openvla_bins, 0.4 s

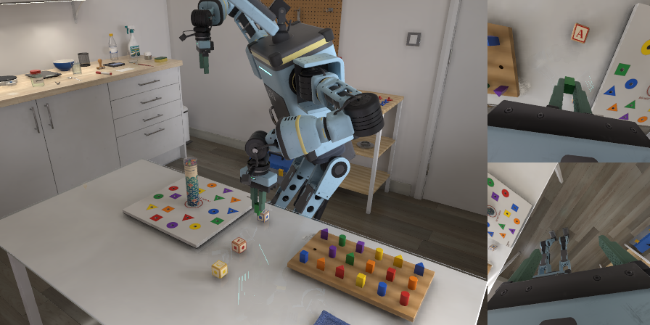R -174 -416 1760, 1 91 42, -24 -40 88, 110. L 46 136 1272, 1 90 43, -77 -26 58, 18. Base. Camera 778, -1 -91 -42

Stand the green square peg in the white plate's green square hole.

128 128 128 128 128 128 255 62 114 160 128 132 129 0 128 128 128
